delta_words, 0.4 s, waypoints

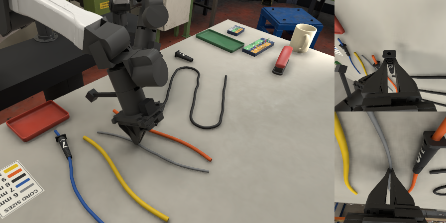R -47 484 460, 34 91 -23, 58 -1 82, 4. L -90 441 668, -13 85 -50, 64 46 62, 14. Camera 497, 4 64 76, 100 -6 0

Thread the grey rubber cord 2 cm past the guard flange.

R close 4 L left 28 up 4 tipnear 10 cw 3 tipleft 11 close 10
